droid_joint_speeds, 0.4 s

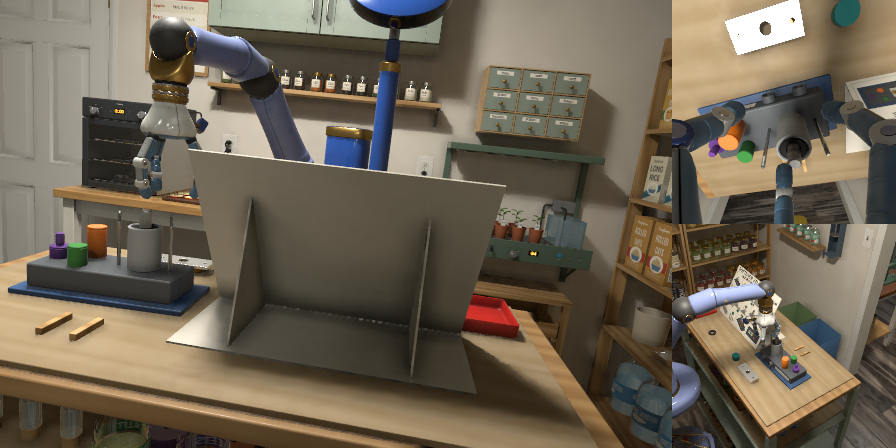R joints 25 27 40 73 -17 86 -55, 548 7 189, 0 -1 -100, 38 93 -1, 79, tips 0 -48 147, 41 23 147, -41 24 147. Torso joints 499. Base. Camera 1144 658 313, -87 -45 -18, -47 88 11

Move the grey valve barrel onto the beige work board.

[-0.31, 0.48, 0.02, -0.64, -0.28, 0.21, -0.43, 0.44, 0.000, 0.000, 0.000, 0.000, 0.000, 0.000, 0.000, 0.000, 0.000, 0.000, 0.000, 0.000, 0.000]
